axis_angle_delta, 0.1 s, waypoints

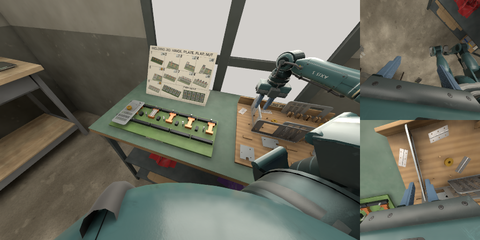R 345 -581 112, 1 0 -100, -70 -71 0, 27. L 309 331 210, 0 0 -100, -35 -94 0, 94. Base. Head -25 46. Camera 102 -34 480, 63 -30 -72, -43 -91 0

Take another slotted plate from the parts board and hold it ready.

right position: 0.0 0.0 -1.8; rotation: -0.66 0.15 0.74 0.7
left position: 0.0 0.0 0.0
base: 0.0 0.0 0.0
head: 0.2 0.0
